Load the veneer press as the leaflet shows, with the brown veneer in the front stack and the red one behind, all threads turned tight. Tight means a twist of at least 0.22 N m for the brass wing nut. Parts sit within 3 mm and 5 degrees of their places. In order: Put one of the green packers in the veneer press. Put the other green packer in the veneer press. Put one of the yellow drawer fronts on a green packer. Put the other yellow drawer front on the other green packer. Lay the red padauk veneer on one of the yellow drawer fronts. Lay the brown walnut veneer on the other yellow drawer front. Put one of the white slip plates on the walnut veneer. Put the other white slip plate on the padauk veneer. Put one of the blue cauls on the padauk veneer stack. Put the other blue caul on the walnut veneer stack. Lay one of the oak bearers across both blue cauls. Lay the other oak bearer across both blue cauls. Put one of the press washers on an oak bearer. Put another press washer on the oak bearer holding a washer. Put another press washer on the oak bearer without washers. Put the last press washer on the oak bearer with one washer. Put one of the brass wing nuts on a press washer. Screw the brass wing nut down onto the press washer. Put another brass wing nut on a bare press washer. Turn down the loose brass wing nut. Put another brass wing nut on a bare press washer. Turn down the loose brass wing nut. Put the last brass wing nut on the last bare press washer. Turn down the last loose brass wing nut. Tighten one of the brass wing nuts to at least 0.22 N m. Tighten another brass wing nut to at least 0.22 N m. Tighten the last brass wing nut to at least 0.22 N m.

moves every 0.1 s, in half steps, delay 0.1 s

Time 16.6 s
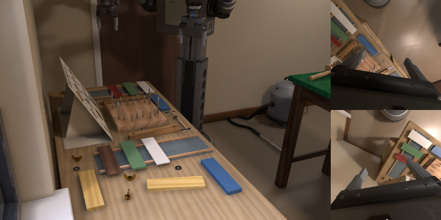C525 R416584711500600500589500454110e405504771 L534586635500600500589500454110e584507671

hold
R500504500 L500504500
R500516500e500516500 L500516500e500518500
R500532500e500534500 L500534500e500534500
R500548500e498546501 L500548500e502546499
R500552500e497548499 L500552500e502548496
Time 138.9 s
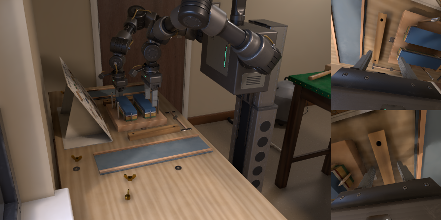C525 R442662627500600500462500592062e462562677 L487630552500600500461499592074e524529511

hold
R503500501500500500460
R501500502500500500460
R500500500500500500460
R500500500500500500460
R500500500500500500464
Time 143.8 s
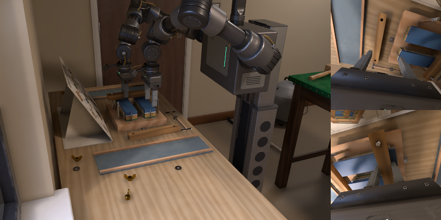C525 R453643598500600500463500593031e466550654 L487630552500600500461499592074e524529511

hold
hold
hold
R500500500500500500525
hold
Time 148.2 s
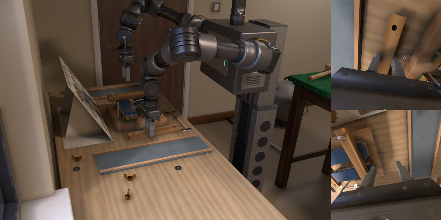C525 R452630625500600500462500593056e468540681 L486662542500600500461500592031e516556502

L501498502
L501484502
L499464503
L494436509
L489414516
L484406527
L477410535
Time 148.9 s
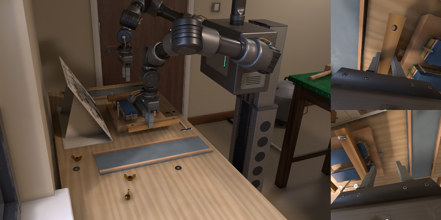C525 R452630625500600500462500593056e468540681 L485648545499600500461500592031e519545504

L472422546e500448549
L467442553499502498500
L457458567
L449470577500502500500
L449482577501502502500
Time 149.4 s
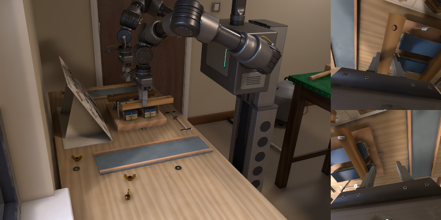C525 R452630625500600500462500593056e469540681 L476631559500600499462501592031e516537521

L457492567501502502500
L472504546
L484512524
L495510508
L498504501
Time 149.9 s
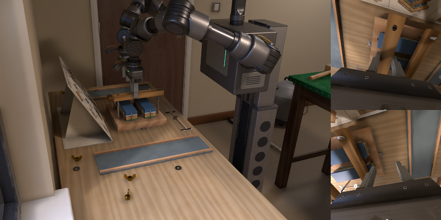C525 R452630625500600500462500593056e469540681 L467632572500600500463500593031e512540533

hold
hold
hold
L502498499
hold
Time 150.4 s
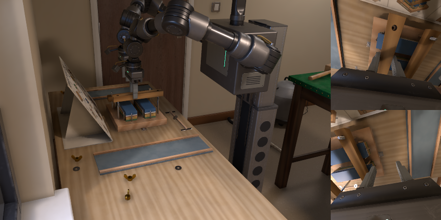C525 R452630625500600500462500593056e469540681 L467632572500600500463500593031e512540532

hold
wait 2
L500502500500502500500
L500504500
L500508500
L502510499
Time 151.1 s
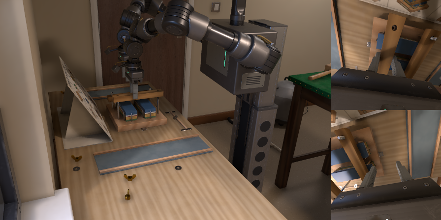C525 R452630625500600500462500593056e469540681 L467633571500600500463500593031e511541532

L503510501
L501510502
L500510500
L500512500
L502510499
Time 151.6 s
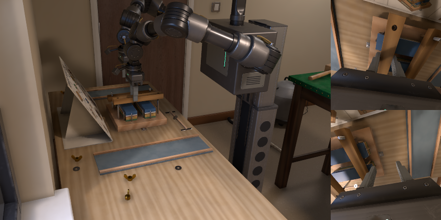C525 R452630625500600500462500593056e469540681 L467636572500600500463500593031e510543532

L502510499
L500510500
L500512500
L500512500
L500510500
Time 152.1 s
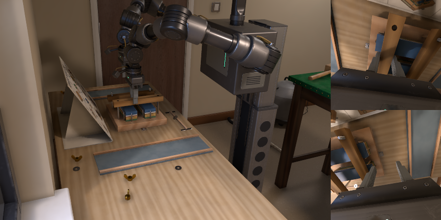C525 R452630625500600500462500593056e469540681 L467639571500600500463500593031e510545532

L500510500
L502510499
L503510501
L500510500
L500512500
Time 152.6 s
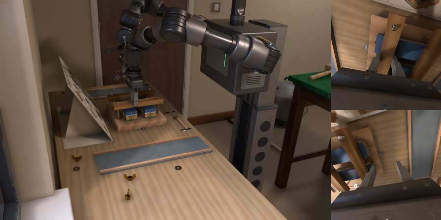C525 R452630625500600500462500593056e469540681 L467642572500600500463500593031e509547532

L500510500
Le500498504
hold
hold
hold
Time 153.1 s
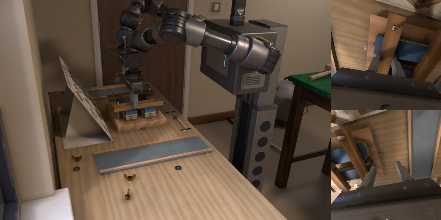C525 R452630625500600500462500593056e469541681 L467643572500600500463500593031e509547532

L500500500500500500525
hold
hold
hold
hold
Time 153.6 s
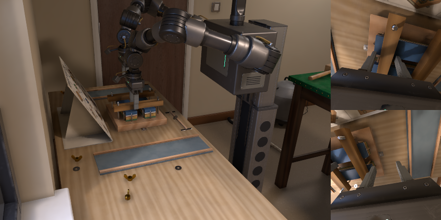C525 R452630625500600500462500593056e469541681 L467643572500600500463500593056e509547533

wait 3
L503486501501500497488
L510470501
L533458508501500497500
L558454514501500494500
L582466518504500491500
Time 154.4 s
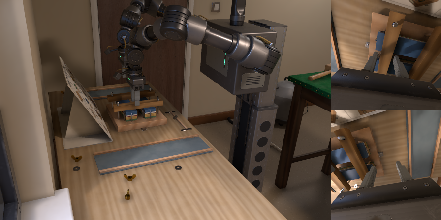C525 R452630625500600500462500593056e469541681 L472637573502600500463500593044e511541530

L596478523505500490500
L601486522504500488500e514484473
L597490524504500488500e511486479
L586498522504500491500
L573510519504500491500
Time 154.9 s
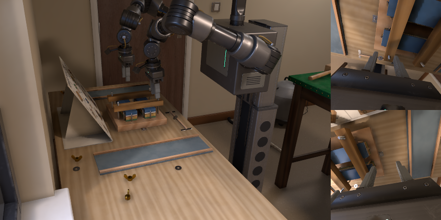C525 R452630625500600500462500593056e468540681 L496632579510599504463500593044e514538524

L558540514502500492500
L547566511503500493500
L537576510501500494500
L529568505502500496500
L522550505501500497500
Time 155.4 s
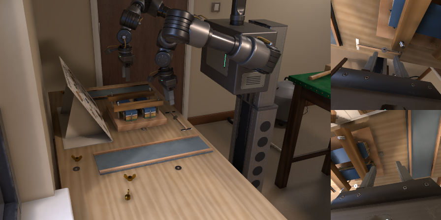C525 R452630625500600500462500593056e469540681 L509646582516599506463500593044e510550523

L515534502
L508516502
hold
hold
hold
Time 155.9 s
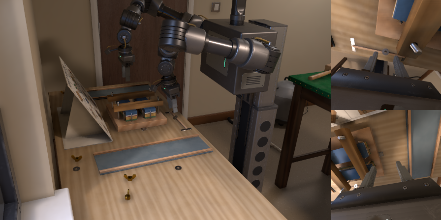C525 R452630625500600500462500593056e469540681 L512652582516598506463500593044e508554524

L503514501500500500496
L506528501e494518501
L507540503e491524505
L507542503
L507534503
L506524501
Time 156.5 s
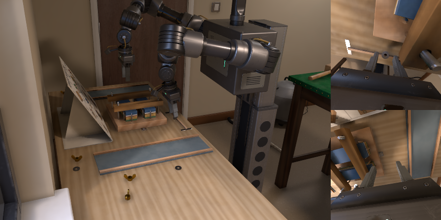C525 R452630625500600500462500593056e469541681 L513661583517598506463501593040e506560526

L503514501
hold
hold
L500500500501500502460
hold
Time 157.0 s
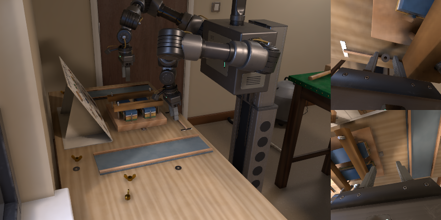C525 R452630625500600500462500593056e469541681 L514663583516598506463500593040e506562526

hold
L500500500
hold
hold
L497482499
L494462499
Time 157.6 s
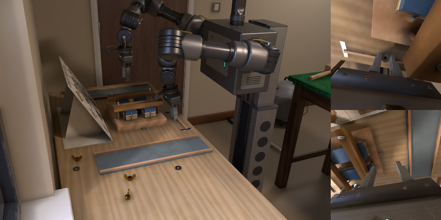C525 R452630625500600500462500593056e469541681 L513661583516599506463500593023e506561526

L486434500496496509500
L476414499491492520500
L467406504487490529500e526400534
L464418506483488534500
L462428507481488538500
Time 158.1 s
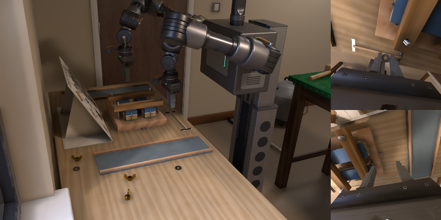C525 R452630625500600500462500593056e469541681 L508643583500600500458499591023e512541531

L461438505481488538500
L464454503481488533500
L468470501483488529500
L477490500488492522500
L483504499491496512500
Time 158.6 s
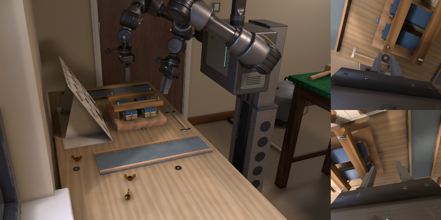C525 R452630625500600500462500593056e469541681 L498630584471594483448500586023e516529548

L491508496
hold
L502500499501500502500
hold
hold
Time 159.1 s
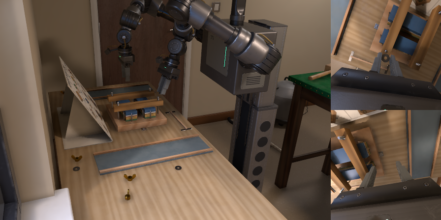C525 R452630625500600500462500593056e469541681 L497631584468592480447500585023e516530550

hold
hold
hold
L499502498
L493502497
L490502495498500501500
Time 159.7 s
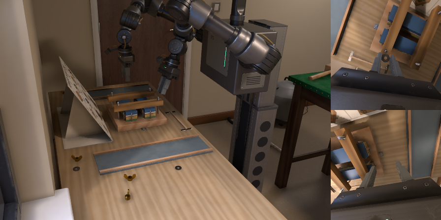C525 R452630625500600500462500593056e469541681 L497632584467592480447500585023e515530550

L489502493
L490502492
L491502494499500503500
L491502494
L491502494
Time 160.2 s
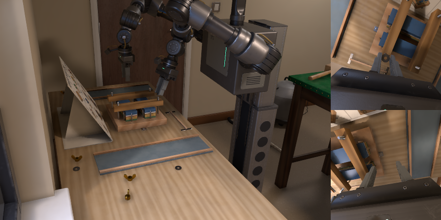C525 R452630625500600500462500593056e469541681 L494632582466592479447500585023e515531549

L492504495
L497508499
L501510502
L501512502
L500512500
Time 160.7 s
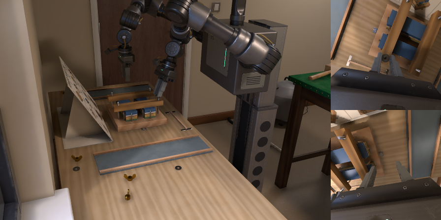C525 R452630625500600500462500593056e469541681 L493634582466592479447500585023e514533549

L500512500
L502510499
L502510499
L500510500
L500510500
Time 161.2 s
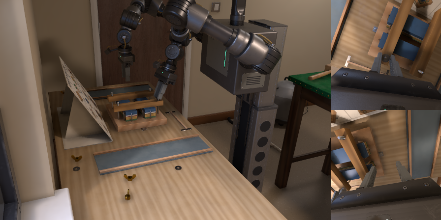C525 R452630625500600500462500593056e469541681 L493637581466592479447500585023e513535550

L500506500
hold
hold
L500500500498500501511
hold
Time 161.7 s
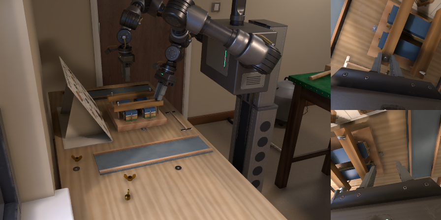C525 R452630625500600500462500593056e469541681 L493638581466592479447500585023e512536550

L500500500500500500500
hold
hold
hold
L507486503500500500507
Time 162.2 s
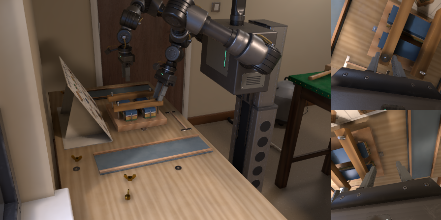C525 R452630625500600500462500593056e469541681 L493638581466592479447500585034e512536550

L512472504
L515462493e519464488
L516464476501498497500e519466470
L515480448503498493500e514478435
L515498422506498491500e510494407
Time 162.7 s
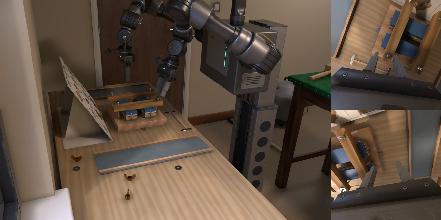C525 R452630625500600500462500593056e469541681 L496631577468592479447500585041e516529543

L519512406508498490500
L521520397507498489500
L521526397505498490500
L522526399505496490500
L522526399505496490500e540528381
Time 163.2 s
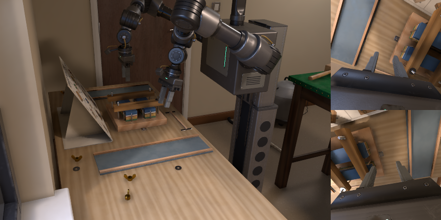C525 R452630625500600500462500593056e469541681 L502637548478596485445500583041e521534512

L521528397507496489500e551530384
L521528397507498489500
L522526399506498491500
L522526399506498491500
L522526399505496490500
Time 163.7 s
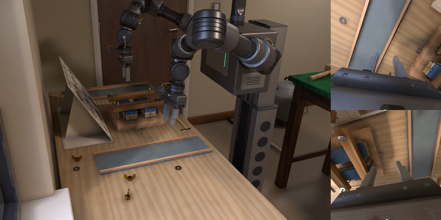C525 R452630625500600500462500593056e469541681 L507643524486599491443500582041e537544482

L521526397505496490500e576532425
L520524399506498491500
L521524400506498491500
L522526402505498490500e573548443
L520524407506498491500
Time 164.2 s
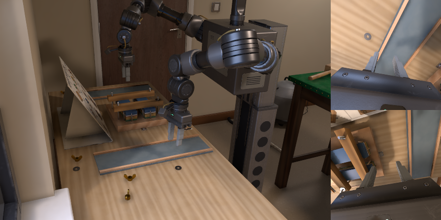C525 R452630625500600500462500593056e469541681 L513650497496600497441500581041e557554464

L517520421505498492500
L510514444503498493500
L507508465
L502502485
L501500494
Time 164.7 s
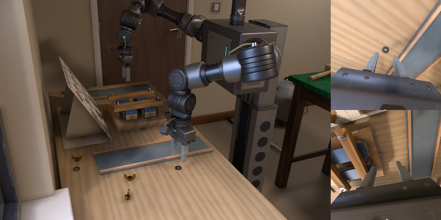C525 R452630625500600500462500593056e469541681 L515654484500600500440500580041e565559460

hold
hold
L498512501
L496528500
L497540499
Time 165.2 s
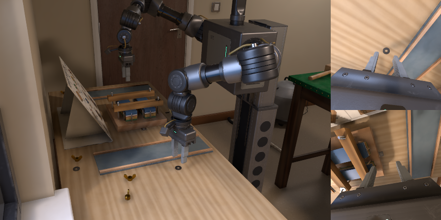C525 R452630625500600500462500593056e469540681 L515656484500600500440500580041e564560460

L499542498500498500500
L500536500e495532496
L498524501e500528496
L500512500
L500504500
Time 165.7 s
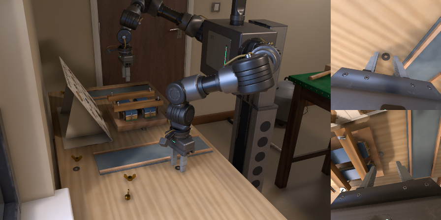C525 R452630625500600500462500593056e469541681 L515664483500600500440500580041e563567459

hold
hold
L500500500500500500460
hold
hold
hold
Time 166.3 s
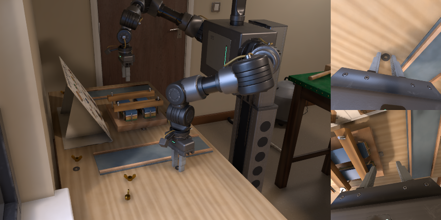C525 R452630625500600500462500593056e469541681 L515664483500600500440500580023e563567459

hold
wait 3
L501484502
L497466507
L483448522
L469440541
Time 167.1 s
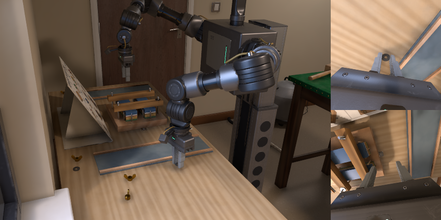C525 R452630624500600500462500593056e469541681 L513658485500600500440500580022e562563460

L454448562
L443462575
L439472580e423476547
L436474582e422474556
L437474584e425478558
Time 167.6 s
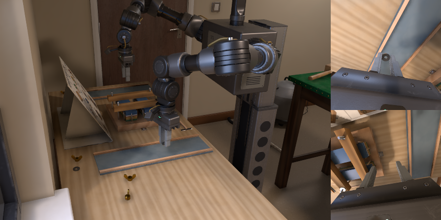C525 R452630625500600500462500593056e469540681 L499648504500600500440501580022e545556471

L437474584e429482563
L438476583e432484565
L437474584e435484571
L437474584e441474576
L437476581e447468585
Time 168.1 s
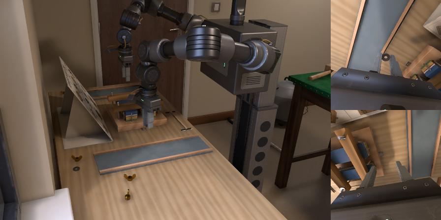C525 R452630625500600500462500593056e469541681 L482641526500600500440500580022e527551490

L437474581e449474588
L437474581e452486586
L437474584e456490588
L440476582
L438476583
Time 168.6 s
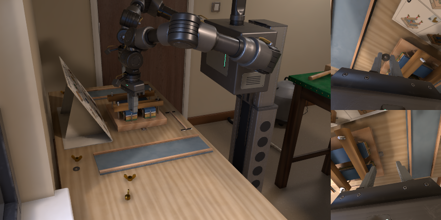C525 R452630625500600500462500593056e469540681 L466635548501600500440501580022e514547514

L437476581
L445482571
L455490561
L469500541
L482510520501500502500
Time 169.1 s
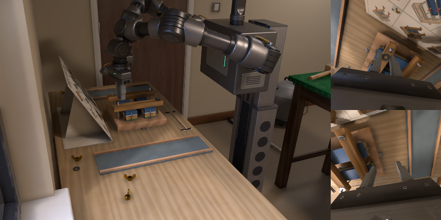C525 R452630625500600500462500593056e469540681 L453631565501600500440501580022e507548538

hold
L500504500
hold
L501500502
hold
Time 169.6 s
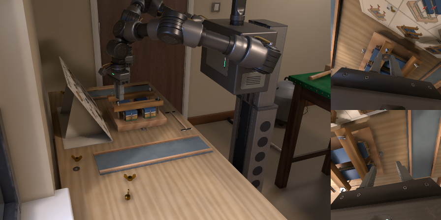C525 R452630625500600500462500593056e469540681 L452632566500600500440500580022e507550539

hold
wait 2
L498502497
L494506494
L492508495
L492506495
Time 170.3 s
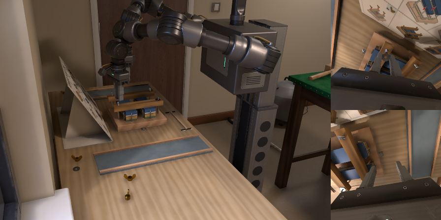C525 R452630625500600500462500593056e469540681 L451633565500600500440500580022e507551540

L493506493
L496508493
L499510498
L500510500
L500512500
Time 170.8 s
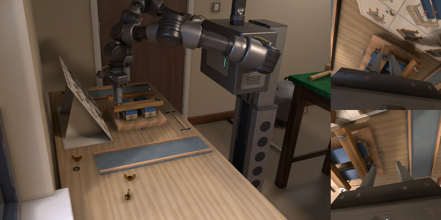C525 R452630625500600500462500593056e469540681 L450635564500600500440500580022e506552540

L500512500
L502512499
L502510499
L500510500
L500508500
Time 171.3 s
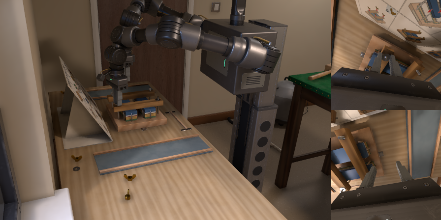C525 R452630625500600500462500593056e469540681 L450638564500600500440500580022e506554539

L500506500
hold
hold
L500500500500500500512
hold
hold
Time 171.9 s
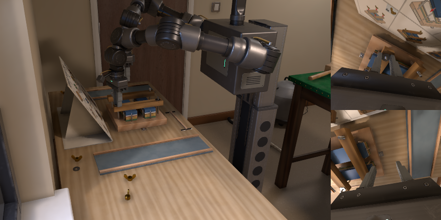C525 R452630625500600500462500593056e469540681 L450639564500600500440500580023e505555539

hold
hold
hold
L500486500500500500506
L502470499
L507460489500498500500
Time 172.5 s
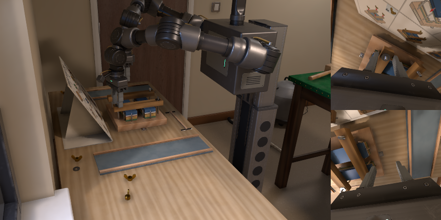C525 R452630625500600500462500593056e469540681 L450637564500600500440500580040e506553540

L514464473500492500500
L525476445500484500500
L534490422500478500500e523478415
L540498409500474500500e532472407
L544498404500472500500e536476407
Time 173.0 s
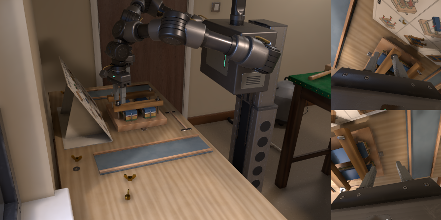C525 R452630625500600500462500593056e469541681 L455632552500600500430500572040e511546523

L546496403500470500500e537484409
L544496404501472497500
L543498403501472497500
L544500404500472500500
L545498402500470500500
